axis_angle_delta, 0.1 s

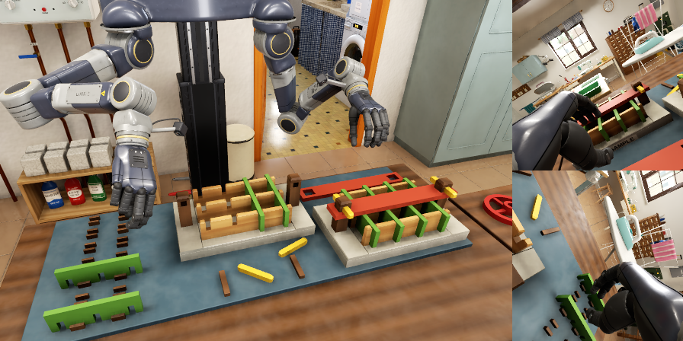R 563 -236 149, 12 -39 -91, 96 27 1, 22, tips 15 28 124, 24 65 125, 6 66 125, -10 41 66, -22 39 60. L 432 346 165, 45 -17 -88, -89 0 -45, 55, tips 15 -12 124, 21 -82 125, 4 -82 125, -12 -82 122, -28 -84 109. Base. Camera 1119 -144 596, -80 23 -55, 28 96 1

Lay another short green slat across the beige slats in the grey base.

right position: 1.2 -3.1 -1.8; rotation: 0.00 0.06 -1.00 9.0; gripper: 2.3; thumb: 0.0 0.0 0.0; index: 0.0 0.0 0.0; middle: 0.0 0.0 0.0; ring: 0.0 0.0 0.0; little: 0.0 0.0 0.0
left position: 0.0 0.0 0.0; gripper: 5.5; thumb: 0.0 0.0 0.0; index: 0.0 0.0 0.0; middle: 0.0 0.0 0.0; ring: 0.0 0.0 0.0; little: 0.0 0.0 0.0
base: 0.0 0.0 0.0
